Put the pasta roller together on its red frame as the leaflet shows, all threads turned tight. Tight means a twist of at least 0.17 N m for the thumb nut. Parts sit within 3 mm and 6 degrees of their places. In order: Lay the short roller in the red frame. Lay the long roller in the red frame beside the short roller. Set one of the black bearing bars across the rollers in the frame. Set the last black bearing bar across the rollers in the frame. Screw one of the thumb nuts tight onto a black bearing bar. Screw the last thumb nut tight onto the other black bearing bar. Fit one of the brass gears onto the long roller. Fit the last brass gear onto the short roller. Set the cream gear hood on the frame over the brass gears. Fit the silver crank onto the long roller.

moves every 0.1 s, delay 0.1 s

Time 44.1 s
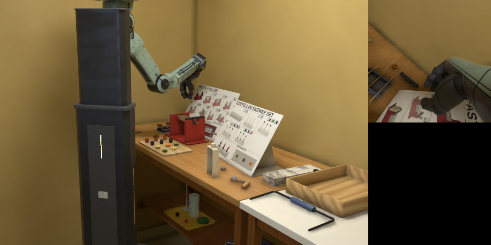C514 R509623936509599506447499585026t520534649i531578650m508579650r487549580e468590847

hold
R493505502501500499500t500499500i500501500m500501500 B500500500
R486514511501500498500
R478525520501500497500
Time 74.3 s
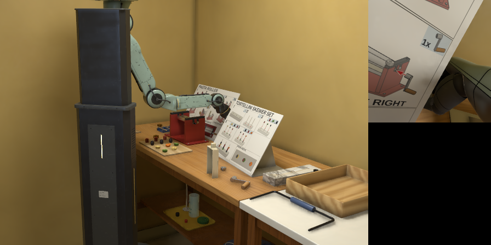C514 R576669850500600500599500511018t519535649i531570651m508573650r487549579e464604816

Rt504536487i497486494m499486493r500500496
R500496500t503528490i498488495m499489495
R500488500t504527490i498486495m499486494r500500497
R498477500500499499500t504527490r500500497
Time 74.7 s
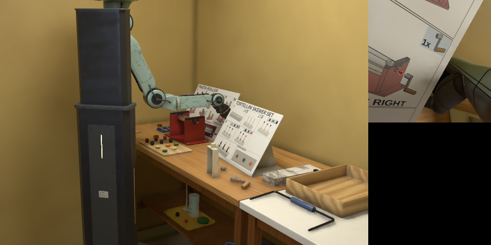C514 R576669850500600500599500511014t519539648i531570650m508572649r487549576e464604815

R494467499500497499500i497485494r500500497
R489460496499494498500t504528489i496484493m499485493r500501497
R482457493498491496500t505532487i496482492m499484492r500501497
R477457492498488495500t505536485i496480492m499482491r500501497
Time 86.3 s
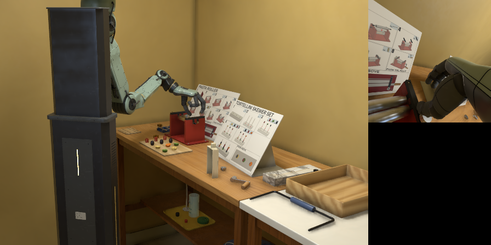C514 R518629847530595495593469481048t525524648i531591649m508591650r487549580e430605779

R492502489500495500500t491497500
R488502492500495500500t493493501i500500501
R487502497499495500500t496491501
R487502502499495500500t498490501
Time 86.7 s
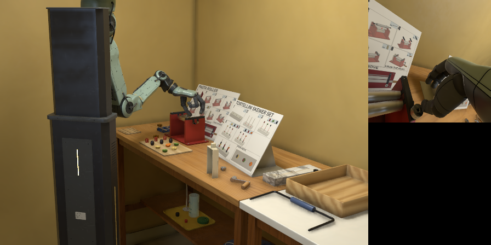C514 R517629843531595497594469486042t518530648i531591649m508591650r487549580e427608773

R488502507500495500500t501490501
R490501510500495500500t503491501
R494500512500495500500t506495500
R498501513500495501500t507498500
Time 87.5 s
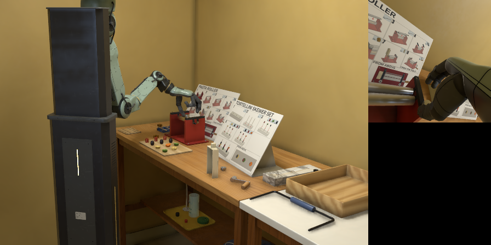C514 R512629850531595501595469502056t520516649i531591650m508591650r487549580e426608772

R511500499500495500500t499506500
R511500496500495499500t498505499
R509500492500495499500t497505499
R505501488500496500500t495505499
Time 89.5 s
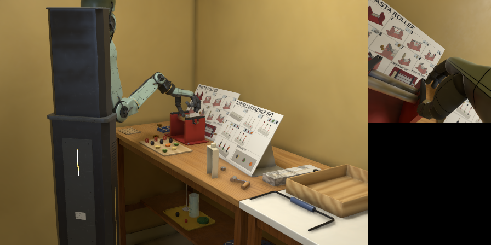C514 R510629851530595510591469529053t522518649i531591650m508591650r487549580e423611763

R507500507500496500500t498505499
R510500507500496500500t498507499
R512500505500496500500t498508499
R513500500500495500500t497508499
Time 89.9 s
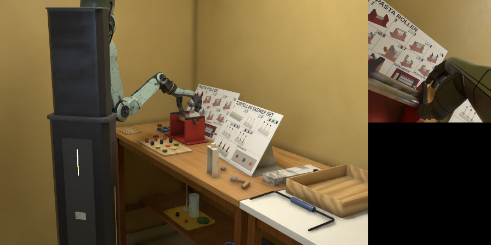C514 R512630853529595511589469534054t521518649i531591650m508591650r487549580e425610765

R512500495501495500500t496506499
R509500491500495500500t494504499
R505501488500495500500t493500500
R501502487500495500500t493496500
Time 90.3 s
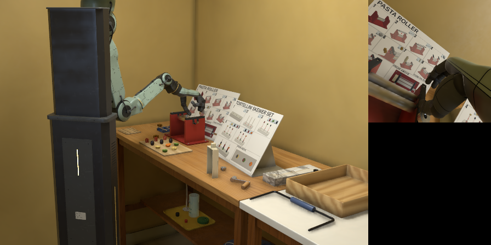C514 R517629853528595513587469539045t523527648i531591650m508591650r487549580e426610764

R497502488500495500500t495493501
R493501490500495499500t497491501
R489501493500495499500t499490501
R487502497500495500500t501489501
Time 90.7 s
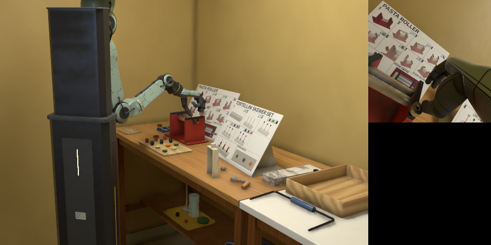C514 R517629848527595515584469545042t516529647i531591650m508591650r487549580e424611760

R486502501500495501500t503490501
R487501507500495500500t505492501
R489500510500495500500t507495501
R493500513500495500500t507499501
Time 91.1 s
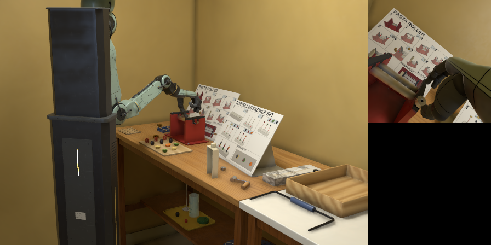C514 R511630848526595517580469552054t514517648i531591650m508591650r487549580e422612757

R498500514500495500500t506503501
R503500512500496501500t503504500
R506499510501496501500t502506500
R508501507500495500500t500506500
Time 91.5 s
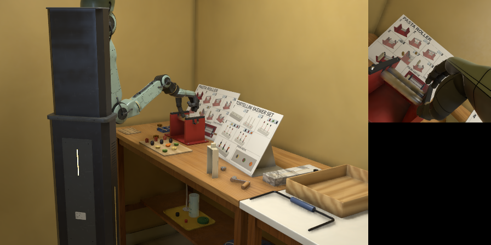C514 R510630854524595519576469558056t522516649i531591650m508591650r487549580e423611759

R510500504500495500500t499506500
R511500500500495500500t497506499
R512501495500495500500t495505499
R510501491500495499500t492502499
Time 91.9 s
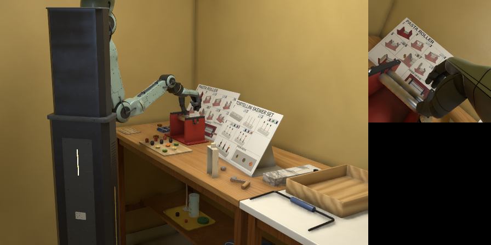C514 R513630856522595520571470563050t526522649i531591650m508591650r487549580e427611762

R506500488500495499500t491499500
R501501487500495500500t490495500
R497502487500495500500t492492500
R492503489500495500500t495490501
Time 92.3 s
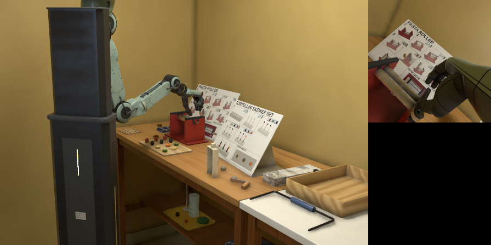C514 R516629853521595522567469568042t520530648i531591650m508591650r487549580e427611760

R488502492500495500500t498489501
R486502497500495500500t501489501
R486502501500495501500t504492501
R487501505500495501500t507495501
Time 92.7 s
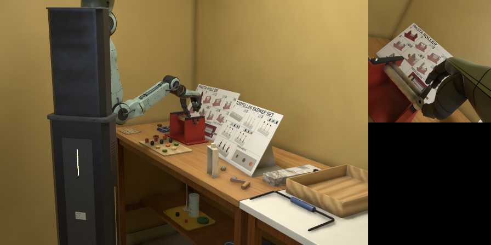C514 R512630849520595524561469573051t512521648i531591650m508591650r487549580e425612757

R489500509500496500500t508499501
R493500512500496500500t508502501
R497500513500495500500t505505500
R502500512500495500500t503507500
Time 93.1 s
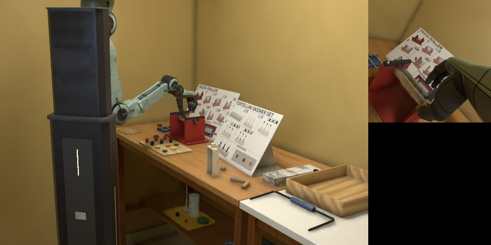C514 R507630853518595525556469577058t519513649i531591650m508591650r487549580e424612757

R506500510500496500500t501507499
R509499507501496500500t499507499
R511500503500495500500t498506499
R511501499500495500500t496504500
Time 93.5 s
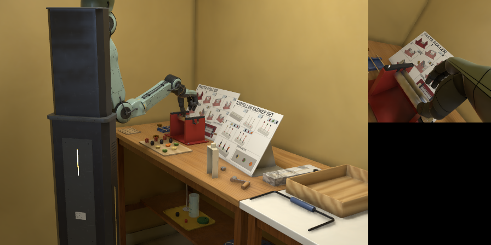C514 R509630857517595526551469580052t524520649i531591650m508591650r487549580e428611760

R512501496500495500500t493502500
R510501491500495500500t492499500
R506501488500495500500t491495500
R501502487500495500500t492492501
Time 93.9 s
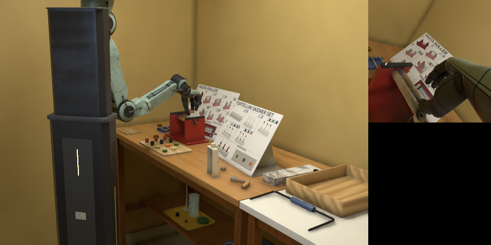C514 R513630857514595528544469584042t523529648i531591650m508591650r487549580e432610762

R497502488500495500500t495490501
R496502492t498489501
Rt501489501
Rt503491501
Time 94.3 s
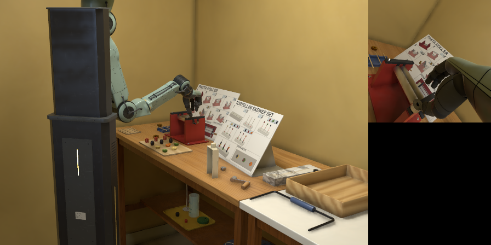C514 R513630852513595528539469587047t514525648i531591650m508591650r487549580e432610760

Rt504493501
R498500499t506496501
R494500497500498500500t506498500
R489501495500496500500t507499500
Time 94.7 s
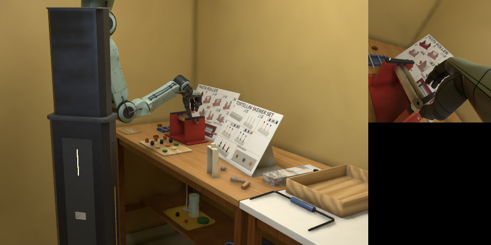C514 R513630852513595528539469587054t514517649i531591650m508591650r487549580e432610760

R486501496500496501500t507501500
R485501500500496501500t508502500
R487500506500495500500t507504500
R489500509500495500500t506506500
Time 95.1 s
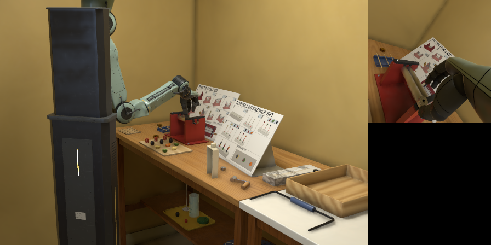C514 R508630851511595529533469589057t518515649i531591650m508591650r487549580e430611758

R493500511500496501500t504508500
R497500513500496500500t501508500
R501500512500495500500t499506500
R505500510500495500500t497504500
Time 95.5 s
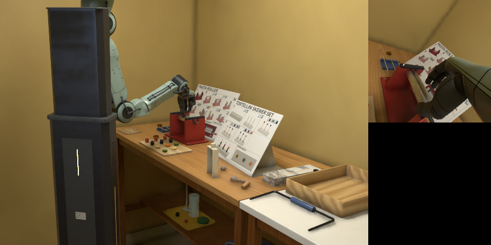C514 R505630855509595529527469591051t525521649i531591650m508591650r487549580e431610760

R509500507500495500500t496502500
R510500503500495500500t496500500
R511500499501495500500t494499499
R511501495501496500500t493497499
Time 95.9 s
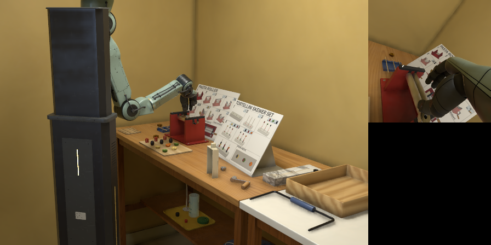C514 R508630859506595530520469593046t525526649i531591650m508591650r487549580e437608763

R510501491500496500500t493495500
R505501488500495500500t494492501
R501502487500495500500t496490501
R496502487499495500500t498488501
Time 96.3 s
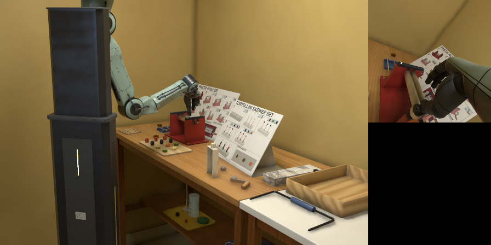C514 R511630856504595531513469594043t518529648i531591650m508591650r487549580e440607764

R491502489499495500500t501488501
R488502491500495501500t503490501
R486501495500495501500t506494501
R486501500500496500500t507499501
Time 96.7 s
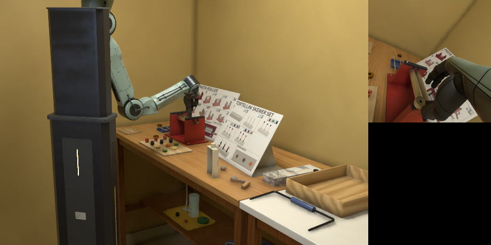C514 R509630852502595531506469595055t513517648i531591650m508591650r487549580e440607762

R488500505500496500500t505502500
R489500508500495501500t505505500
R493500510500495501500t503507500
R498500512500495500500t502509500
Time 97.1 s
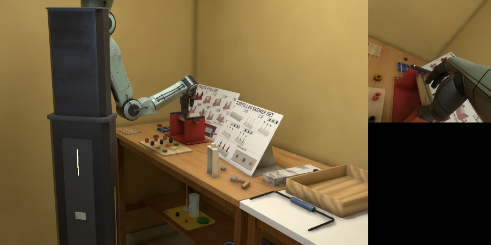C514 R503630853500595531499469595059t520513649i531591650m508591650r487549580e439608762

R502500512500496500500t499508499
R505500510500496500500t497508499
R509499507500495500500t495507499
R512501504500495500500t493504500
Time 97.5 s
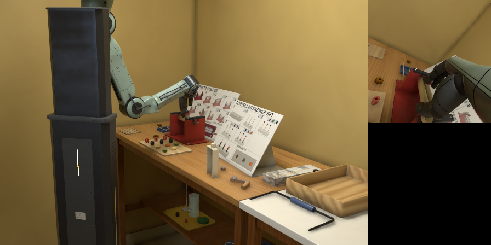C514 R503630858497595530493469595050t526522649i531591650m508591650r487549580e443606766

R513501500501495500500t492501500
R512501495501495500500t492497500
R510501491500495499500t492494500
R506501488500495499500t496492501
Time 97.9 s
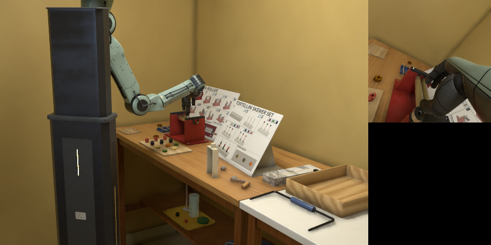C514 R507630858495595531486469594042t519530648i531591650m508591650r487549580e448603768

R501501487500495500500t497489501
R497501487500495501500t501490501
R494502485499496501500t503489501
R492502484498496500500t507490501
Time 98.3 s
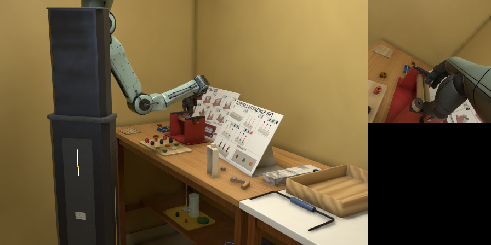C514 R508630854493595531479469593044t513527648i531591650m508591650r487549580e451602767

R494501489495497499500t507495501
R498502495491499498500t504501500
R501504498489500497500t502504500
R502505499488500496500t500505500
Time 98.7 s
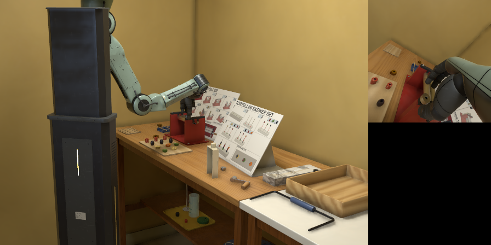C514 R506631848493597523474476594056t519516649i531591650m508591650r487549580e450603767

R501504498490500497500
R500502498492500498500t500502500
hold
R500500500499500499500
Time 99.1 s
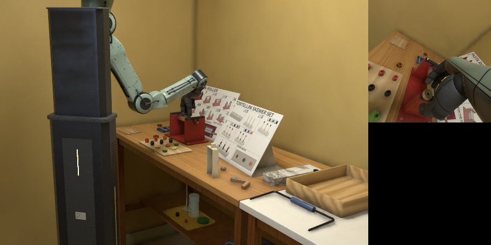C514 R507633847497600508473492596051t519521649i531591650m508591650r487549580e451601770

hold
hold
R500500499t500502500i500497500m500498500
Rt500505500i500494500m500495500
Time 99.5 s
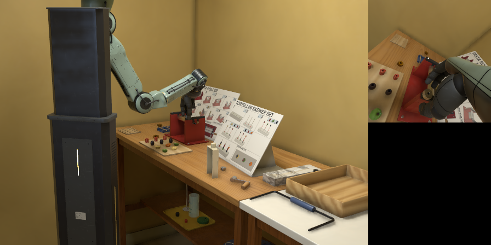C514 R507633847498600507473493596050t519521649i531591650m508591650r487549580e451601770

R500499499i500494500
Rt500505500i500495500m500495500
Rt500504500m500496500
Ri500497499m500498499
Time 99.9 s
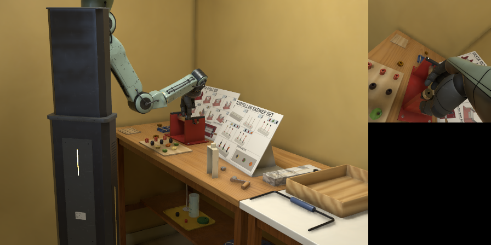C514 R507633846498600507473493596039t520527649i531584650m508585650r487549580e451601770

Rt499500500i500497500m500499500
Rt500503500i500494500m500497500
Rt500505500m500496501
Ri500494500m500496500
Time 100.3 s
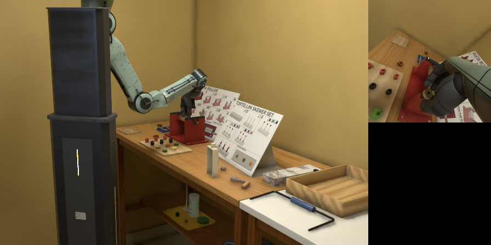C514 R507633846498600507473493596032t519529649i531579650m508582650r487549580e451601770

Rt500505500i500494500m500495500
Rt500505500i500494500m500495500
Rt500505500i500494500m500495500
Rt500505500i500499500m500495500
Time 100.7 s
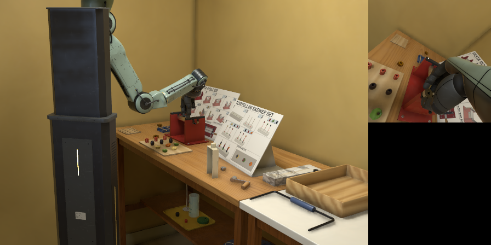C514 R507633846498600507473493596020t520535649i531573651m508576650r487549580e451601770

Rt500500499m500495500
Ri499500499m500495500
Rt501511497i499492498m500496498r500500499
Rt502525492i498485495m499491495r500500496
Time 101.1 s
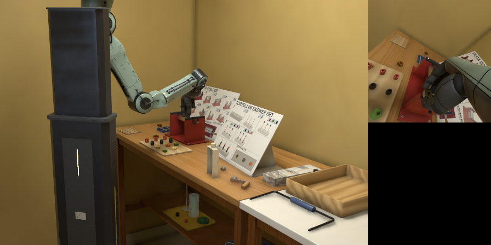C514 R507633847498600507473493596018t519535648i531573650m508572651r487549580e451601770

R500500499500502500500t503531490i497483495m499489494
R500500500500509500500m499488494r500500496
R500500500500517500500t505531489i496484494m500487494r500500497
R499500500500521500500t505534486i496482492m500485492r500500497
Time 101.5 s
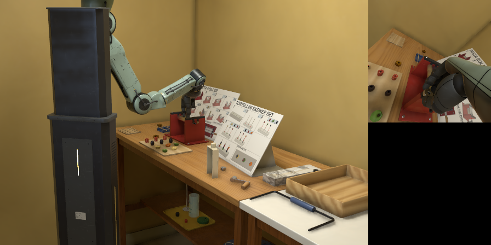C514 R507633846498600507482493598013t519539648i531570651m507572649r487549575e450602769

R499500501500522500500t506536485i496481492m500484492r500500497
R500500500500522500500m499483491r500501497
R500500500500522500500t507539483i496480492m499482491r500501497
R500500500500522499500t508538483r500501497
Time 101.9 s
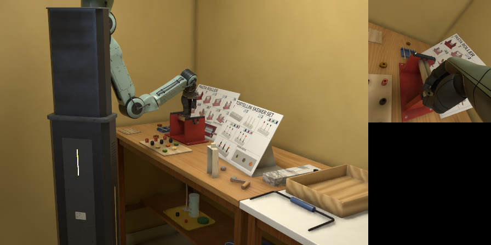C514 R506633846500600507516493598013t517539648i531570650m508572649r487549571e441606766

R500500500500522499500r500501497
R500500500500522500500
R500500500500520500500
R501500500500512499500t511538483i495482492m497479490r500501499
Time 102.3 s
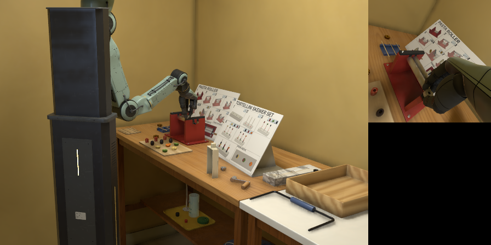C514 R506633846502600506547493588013t515539648i532568650m510574650r487551568e434609763

hold
R502500499500501500500
Rt514538483m499479489
R503500499500502500500
